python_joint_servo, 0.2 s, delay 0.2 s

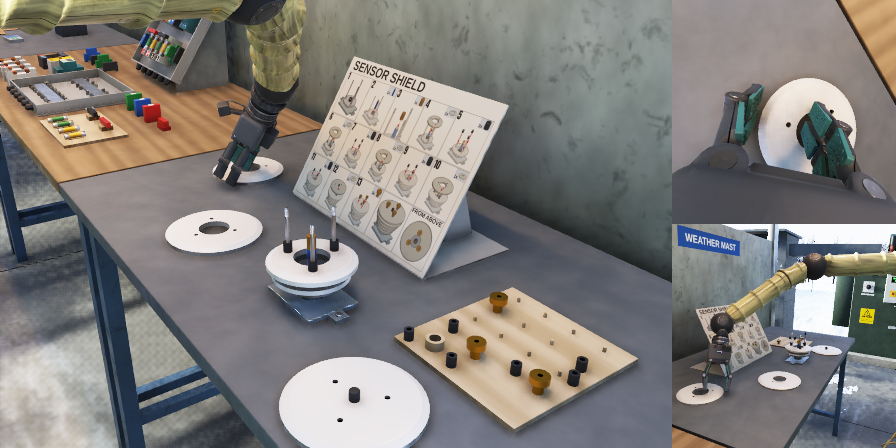R joints 89 8 49 50 -26 -47 -91, 950 56 31, -1 51 -86, 97 20 11, 62. Torso joints 775. Camera -137 -812 555, 78 44 -43, 49 -87 0
arm.servo_j([1.545, 0.147, 0.859, 0.876, -0.459, -0.813, -1.590])
arm.gripper.move(0.062)
torso.move(0.775)

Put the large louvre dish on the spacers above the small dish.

arm.servo_j([1.543, 0.146, 0.859, 0.874, -0.458, -0.814, -1.590])
arm.gripper.move(0.038)
